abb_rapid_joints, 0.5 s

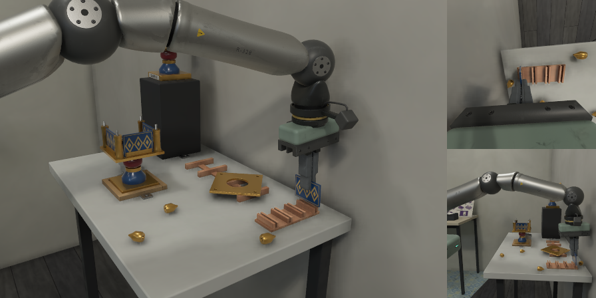R joints 0 63 -28 46 27 71 70, 751 -124 62, 7 0 -100, -100 1 -7, 2. Torso joints 499. Base. Camera 230 -583 357, 55 77 -32, 82 -57 1
MoveAbsJ [-0.2,63.0,-27.8,46.0,27.0,71.5,69.8], vmax, fine, tool0;
g_MoveTo 1.5;
Set_torso [499.4];
Set_base [0.0,0.0,0.0];

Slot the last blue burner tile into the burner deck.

MoveAbsJ [-7.4,51.6,-27.8,60.4,24.4,69.7,56.6], vmax, fine, tool0;
g_MoveTo 0.0;
Set_torso [498.3];
Set_base [-0.2,0.0,0.0];
